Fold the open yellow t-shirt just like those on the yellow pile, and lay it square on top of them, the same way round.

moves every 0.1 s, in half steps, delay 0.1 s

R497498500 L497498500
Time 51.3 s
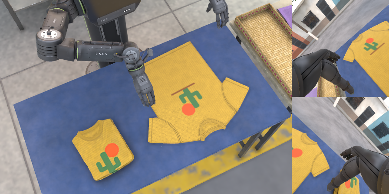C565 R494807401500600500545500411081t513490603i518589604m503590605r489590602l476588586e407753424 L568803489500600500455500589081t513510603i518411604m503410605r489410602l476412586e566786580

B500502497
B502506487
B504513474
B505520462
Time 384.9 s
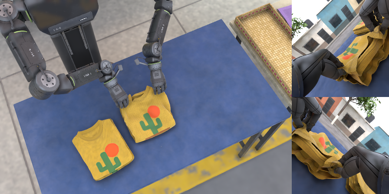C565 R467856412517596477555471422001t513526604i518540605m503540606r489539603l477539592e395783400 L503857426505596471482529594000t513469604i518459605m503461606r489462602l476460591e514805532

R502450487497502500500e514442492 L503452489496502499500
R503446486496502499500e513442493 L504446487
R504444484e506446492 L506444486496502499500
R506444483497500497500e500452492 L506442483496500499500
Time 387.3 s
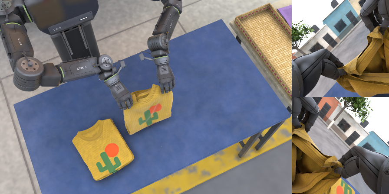C565 R475819393522593470554463424001t513527604i518541605m503540607r489539603l477539592e392752394 L511819408508592462482538590000t513469604i518459605m503461606r489462602l476460591e523795519

hold
hold
hold
hold
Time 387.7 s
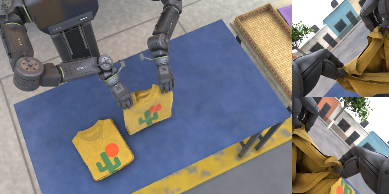C565 R475819393522593470554463424001t513527604i518541605m503540607r489539603l477539592e392752394 L511819408508592462482538590000t513469604i518459605m503461606r489462602l476460591e523795519

hold
hold
hold
hold
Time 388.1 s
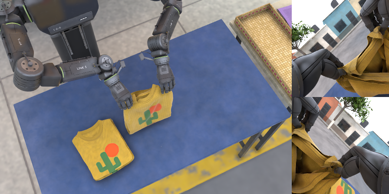C565 R475819393522593470554463424001t513527604i518541605m503540607r489539603l477539592e392752394 L511819408508592462482538590000t513469604i518459605m503461606r489462602l476460591e523795519

R496496501
R499490499499498499500 L499490499
R500482494 L501484496
R503474489 L501472490
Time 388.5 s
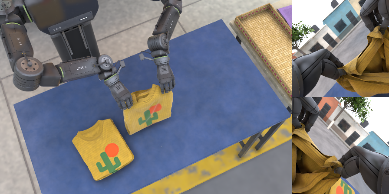C565 R475818393522593469554462425001t513527604i518541605m503540607r489539603l477539592e392752394 L511818408508592462482538590000t513469604i518459605m503461606r489462602l476460591e523795519

R503466483499500499500e492476500 L503466486497498500500
R504458476497500497500e494470503 L504458479
R506452472e490470501 L504452473496498499500
R503450466497498497500 L504450468
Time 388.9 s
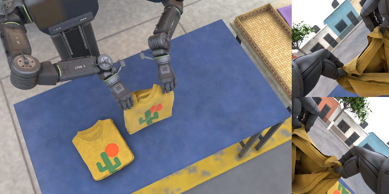C565 R476812390523592469554461425001t513527604i518541605m503540607r489539603l477539592e391748394 L512813405508592461481539590000t513469604i518459605m503461606r489462602l476460591e524795516

R499452459 L499452462
R493456453 L493456456497498500500
R488460448500498500500 L485460450
R483468443 L481468446
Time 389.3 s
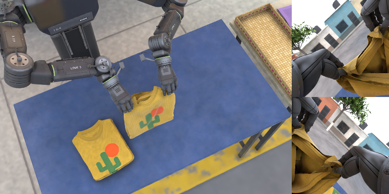C565 R477805383524592468554460426001t513527604i518541605m503540607r489539603l477539592e387744393 L512805398509591460480541589000t513469604i518459605m503461606r489462602l476460591e524795508

R482476442500498500500e468486493 L479474445500498500500
R481484440499498499500e470492493 L479484445
R481490440499496499500e470496493 L479488445499496499500
R479492439 L479494442499496499500
